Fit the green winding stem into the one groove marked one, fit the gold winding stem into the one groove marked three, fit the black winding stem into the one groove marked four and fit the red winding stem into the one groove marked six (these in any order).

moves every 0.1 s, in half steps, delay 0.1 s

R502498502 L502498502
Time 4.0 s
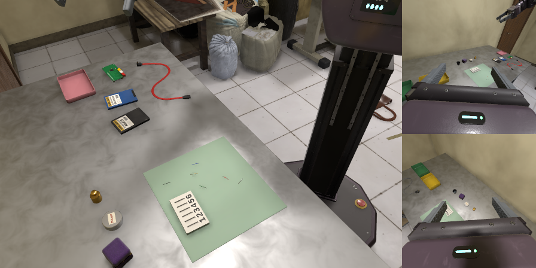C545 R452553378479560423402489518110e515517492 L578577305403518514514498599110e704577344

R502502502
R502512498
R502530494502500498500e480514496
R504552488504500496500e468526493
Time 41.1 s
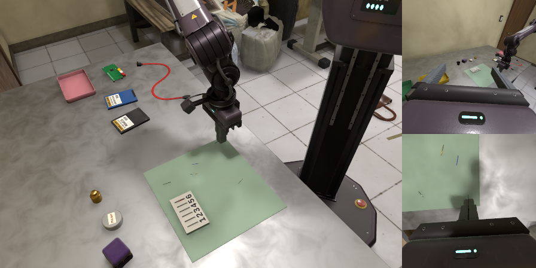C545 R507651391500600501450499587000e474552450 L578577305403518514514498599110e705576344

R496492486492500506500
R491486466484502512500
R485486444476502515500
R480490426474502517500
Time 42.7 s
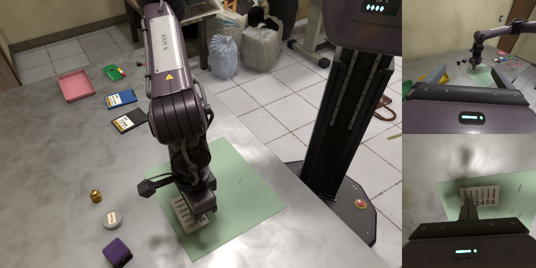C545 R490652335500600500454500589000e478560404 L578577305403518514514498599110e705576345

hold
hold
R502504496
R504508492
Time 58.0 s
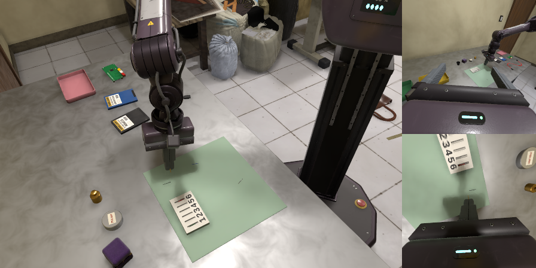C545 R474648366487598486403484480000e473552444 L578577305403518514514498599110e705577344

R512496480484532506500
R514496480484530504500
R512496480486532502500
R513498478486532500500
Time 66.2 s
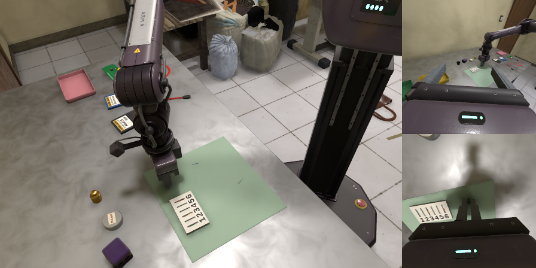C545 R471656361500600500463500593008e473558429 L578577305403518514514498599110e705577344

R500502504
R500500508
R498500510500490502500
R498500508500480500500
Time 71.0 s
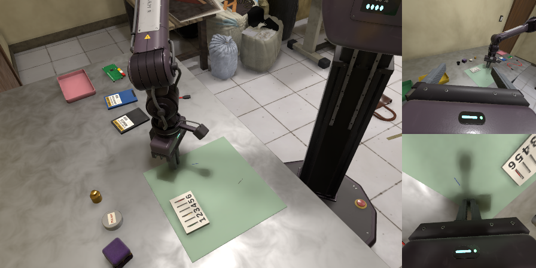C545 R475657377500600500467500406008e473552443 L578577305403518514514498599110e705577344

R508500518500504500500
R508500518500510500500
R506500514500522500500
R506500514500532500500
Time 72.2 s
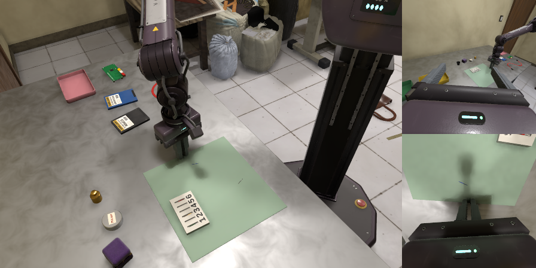C545 R481657385500600500417500444008e474551449 L578577305403518514514498599110e705577344

R508500506500516500500
R508500504500506500500
hold
R504500504
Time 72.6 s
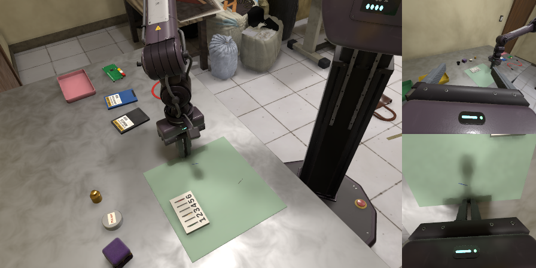C545 R482657385500600500413500451008e474551450 L578577305403518514514498599110e705577344

R494500508
R488498516
R488498516
R492500512
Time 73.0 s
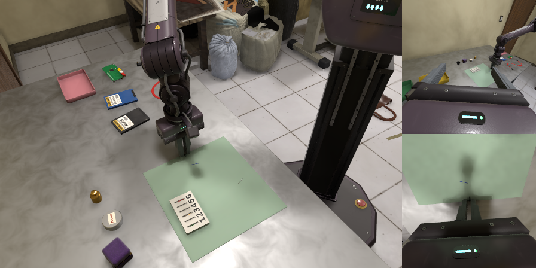C545 R480657387500600500413500451008e475551452 L578577305403518514514498599110e705577344

hold
R502500502
R504500498
hold
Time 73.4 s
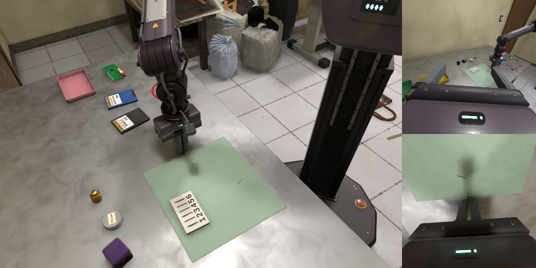C545 R480657388500600500413500451008e475551452 L578577305403518514514498599110e705577344

R502500498
R502500498
R502498498
hold
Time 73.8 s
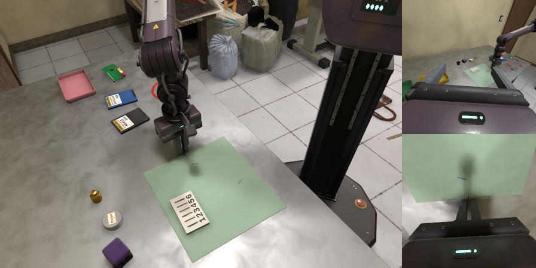C545 R480657388500600500413500451008e475551452 L578577305403518514514498599110e705577344

hold
R502498500500500500497
hold
hold
hold
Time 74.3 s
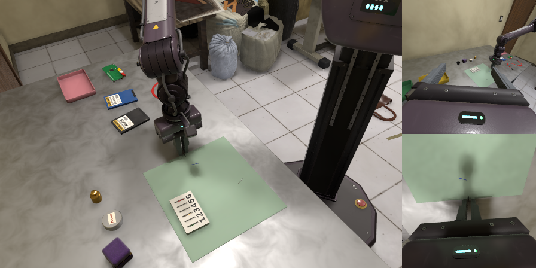C545 R480657388500600500413500451001e475551451 L578577305403518514514498599110e705577344

hold
R502496502
R502490502
R504480498
R506476492
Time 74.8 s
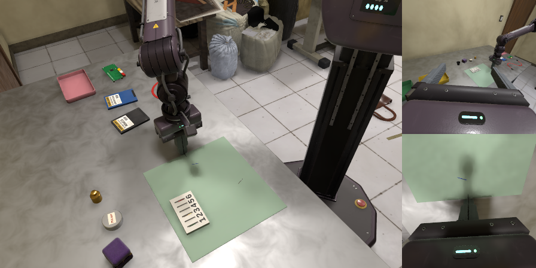C545 R480656387500600500413500451001e475550452 L578577305403518514514498599110e705577344

R514476480
R521480468
R521486468e491502466
R517492476e493498470
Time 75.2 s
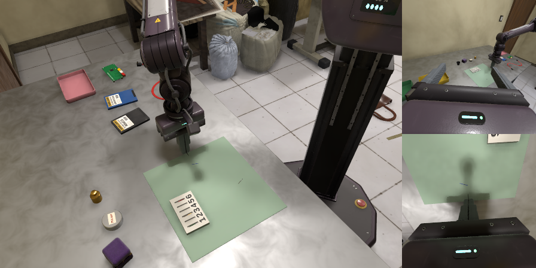C545 R483651381500600500413500451001e474551448 L578577305403518514514498599110e705577344

R508496488
hold
hold
hold
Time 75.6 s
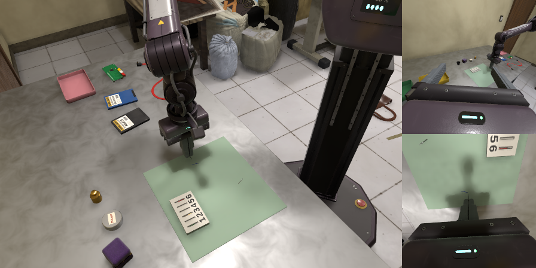C545 R484651380500600500413500451001e473550446 L578577305403518514514498599110e705577344

R502494494494508504500
R502490486490516508500
R502488482486524512500
R502490480484530512500
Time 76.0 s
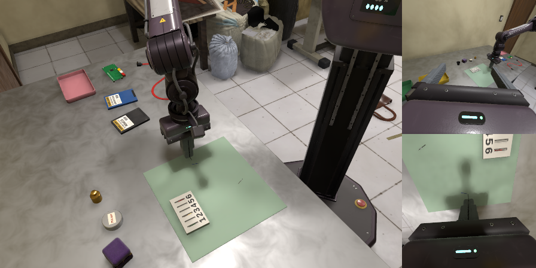C545 R484649377494600494408492461001e474550448 L578577305403518514514498599110e705577344

R503494478484532510500
R503496476484532508500
R503494476482534506500
R503494474482534506500
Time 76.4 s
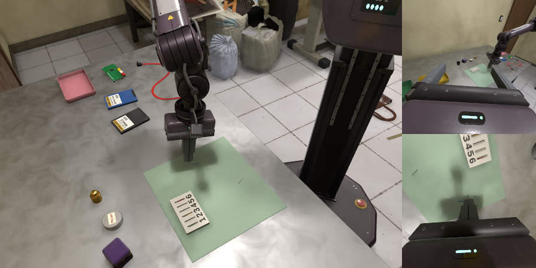C545 R485648372487598485403484483001e474550448 L578577305403518514514498599110e705577344

R501496474484534504500
R503498474486534500500
R503498472488536496500
R503496472488536496500
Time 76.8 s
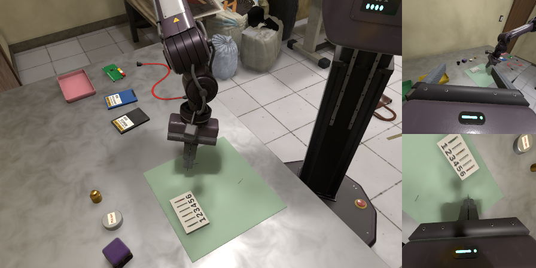C545 R485648365480596478403484516001e473552445 L578577305403518514514498599110e705577344

R503498474490536494500
R503498474492536492500
R503498472494536490500
R503500472496534488500
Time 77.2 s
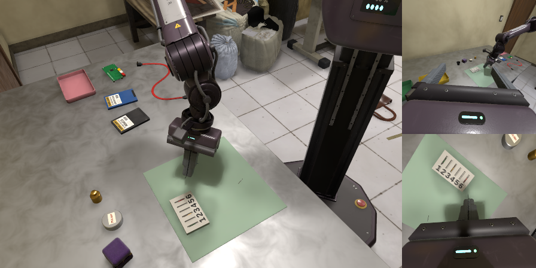C545 R485647360480595477409490540001e472553438 L578577305403518514514498599110e705577344

R503502474498534488500e497498458
R501500474500536488500e499500454
R501500474504534486500
R503502476506534484500
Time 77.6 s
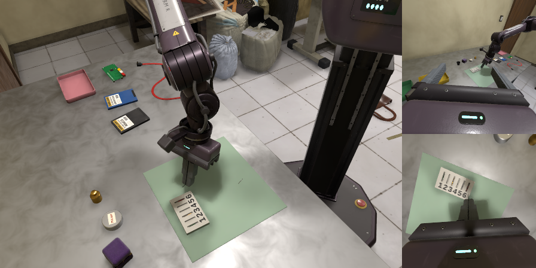C545 R485648353485597483424499565001e472554429 L578577305403518514514498599110e705576345

R503502476508534484500
R503504476510534484500
R503506478512532484500
R502508480512530486500
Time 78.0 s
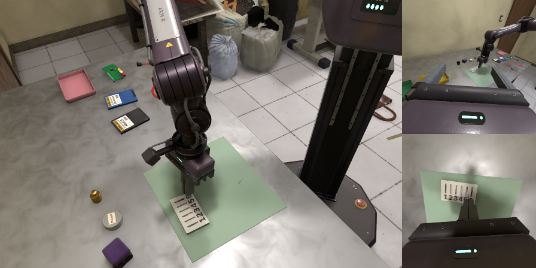C545 R485649347494600494444502583001e473556419 L578577305403518514514498599110e705576345

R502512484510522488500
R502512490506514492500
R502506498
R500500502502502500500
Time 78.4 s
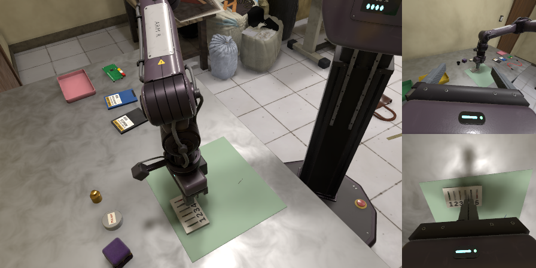C545 R486652344500600499454500589001e475557413 L578577305403518514514498599110e705576345

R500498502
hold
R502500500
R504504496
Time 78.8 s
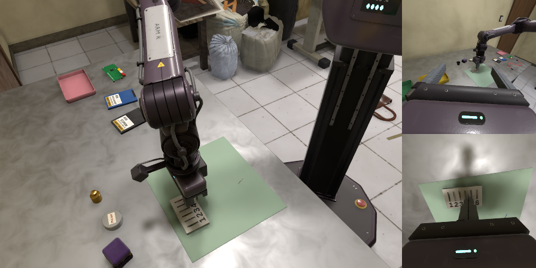C545 R486652344500600500455500589001e475557412 L578577305403518514514498599110e705576345

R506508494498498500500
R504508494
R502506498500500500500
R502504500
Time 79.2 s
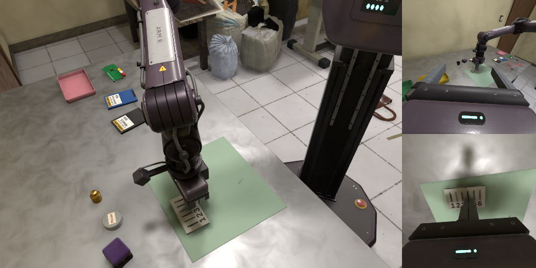C545 R486654343500600500454500589001e476558411 L578577305403518514514498599110e705576345

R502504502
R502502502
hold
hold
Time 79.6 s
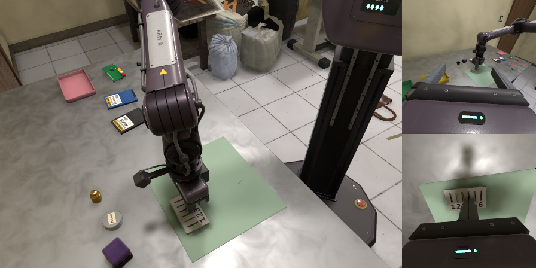C545 R487654343500600500454500589001e476559411 L578577305403518514514498599110e705576345

R502498502500500500508
hold
hold
R500498502
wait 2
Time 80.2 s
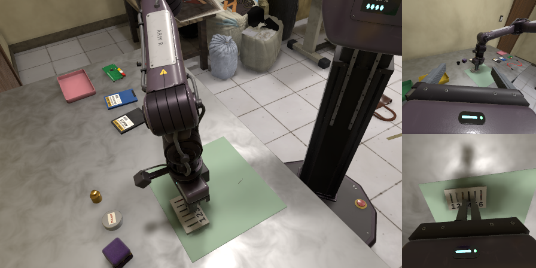C545 R487654343500600500454500589008e476559411 L578577305403518514514498599110e705576345

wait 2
R500494502
R502484502
R506468506496500502500
R510454514494500504500
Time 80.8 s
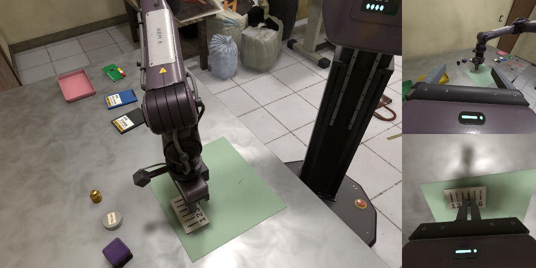C545 R487651343499600499454501589008e475557412 L578577305403518514514498599110e705576345

R517444528486500510500
R527442543480500514500
R533450553476500515500
R533462551476500515500
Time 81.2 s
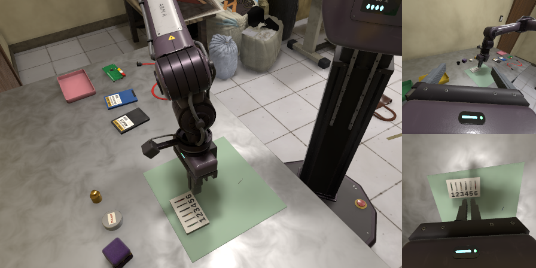C545 R492639351490598485454509588008e472553428 L578577305403518514514498599110e705576345

R527476539482500512500
R517486524488500508500
R510494512494500504500
hold
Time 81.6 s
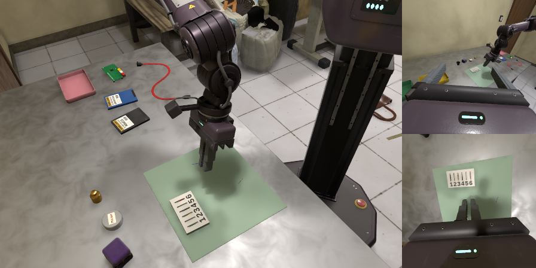C545 R496635357483595475453515587008e472552437 L578577305403518514514498599110e705576344

R500500502
hold
hold
hold
R500500502
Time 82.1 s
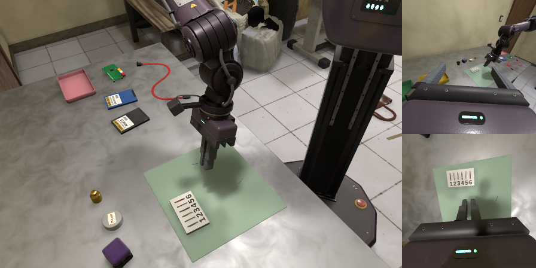C545 R496636357483595475453515587008e472552437 L578577305403518514514498599110e705576345

hold
R500500504
hold
hold
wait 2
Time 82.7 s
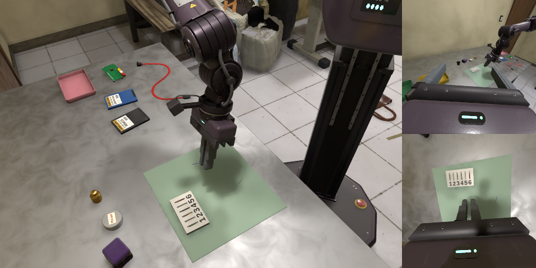C545 R496636357483595475453515587008e472552437 L578577305403518514514498599110e705576345

hold
hold
hold
hold
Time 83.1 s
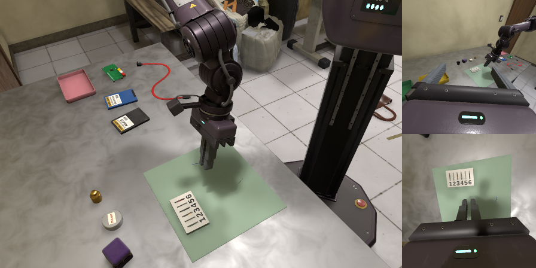C545 R496636357483595475453515587008e472552437 L578577305403518514514498599110e705576345

hold
hold
hold
hold
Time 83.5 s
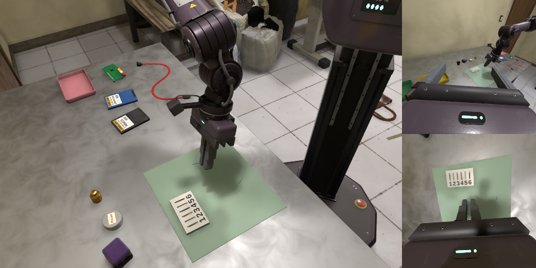C545 R496636357483595475453515587008e472552437 L578577305403518514514498599110e705576345

done
